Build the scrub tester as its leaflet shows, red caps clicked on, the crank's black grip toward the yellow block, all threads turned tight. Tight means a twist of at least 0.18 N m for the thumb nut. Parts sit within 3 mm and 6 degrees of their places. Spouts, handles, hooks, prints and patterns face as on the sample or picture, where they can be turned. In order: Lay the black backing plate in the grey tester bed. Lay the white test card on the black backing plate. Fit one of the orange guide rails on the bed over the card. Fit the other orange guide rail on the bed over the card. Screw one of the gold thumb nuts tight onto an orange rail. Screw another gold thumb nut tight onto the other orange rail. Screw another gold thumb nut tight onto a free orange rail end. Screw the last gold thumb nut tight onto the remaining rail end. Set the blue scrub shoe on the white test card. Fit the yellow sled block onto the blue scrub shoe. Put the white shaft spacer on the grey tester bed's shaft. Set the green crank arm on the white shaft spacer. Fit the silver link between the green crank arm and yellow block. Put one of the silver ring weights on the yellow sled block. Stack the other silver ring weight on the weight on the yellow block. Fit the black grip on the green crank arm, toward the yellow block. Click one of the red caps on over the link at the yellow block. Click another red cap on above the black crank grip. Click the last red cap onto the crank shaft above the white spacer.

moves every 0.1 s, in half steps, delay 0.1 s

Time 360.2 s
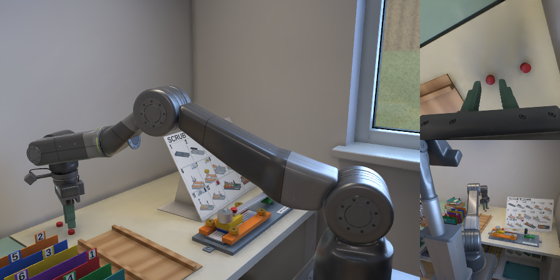C514 R401619490500600500447500585031e477530447

hold
R503514503
R503528503
R501530501
R501520499
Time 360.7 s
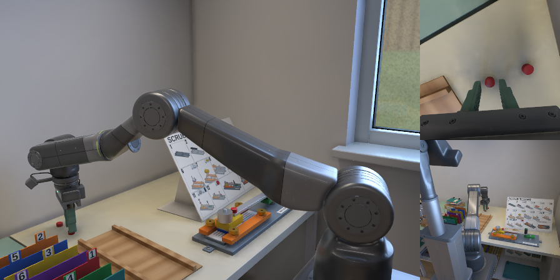C514 R401623491500600500447500585031e476532447

R504510499
R503502500
hold
R503500500500500500469
hold
hold
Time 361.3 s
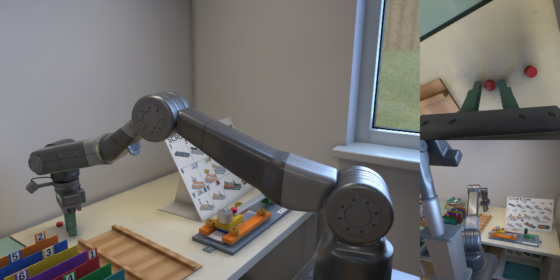C514 R401625491500600500447500585031e476533447

hold
hold
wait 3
R511486500
R525474503
R551468506
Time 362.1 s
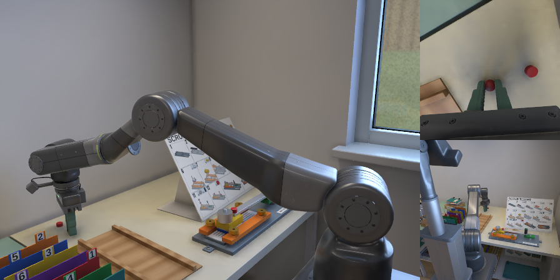C514 R402625491500600500447500585017e476532447

R576470509500502500500
R592468510500504500500
R598466510
R600464510499504499500
R602464511
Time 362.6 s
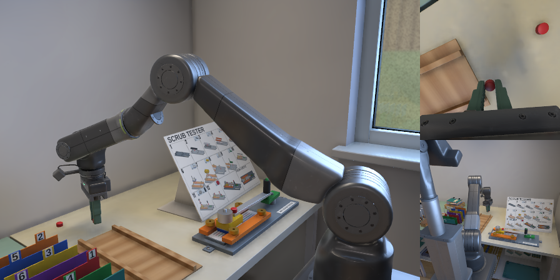C514 R421617493499600500449499586017e488511448

R599466511500502500500
R599466511501504499500
R600466510
R602466511499504499500
R600466513
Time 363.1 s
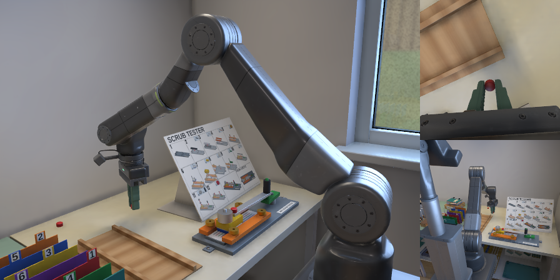C514 R449607496500600500451500587017e505493448

R600468513500502500500
R599470514501504499500
R602472517
R600478524500502500500
R599484528500504500500
